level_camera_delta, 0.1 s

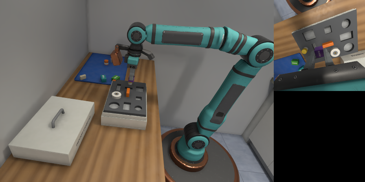R 26 435 784, 0 100 1, -14 1 -99, 27. Base. Camera 1442, 7 55 83, 99 -12 0

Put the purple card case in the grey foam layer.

R538510452499490500493 B500500500
